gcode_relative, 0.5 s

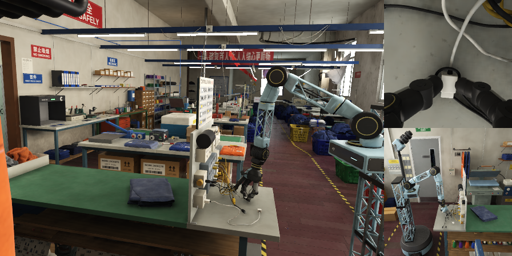R 592 -203 39, 23 10 -97, 47 -88 3, 15, tips 0 -19 176, 30 96 176, 0 20 178, -30 94 176. Base. Camera 876 1412 702, 4 -99 -15, -100 -5 3

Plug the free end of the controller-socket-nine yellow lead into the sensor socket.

G91 G1 X-32.4 Y-5.2 Z-0.2 A-0.9 B4.3 C-3.5 S0.4
M100 (thumb) 0.0 -2.0 1.0
M100 (middle) 0.0 2.2 2.2
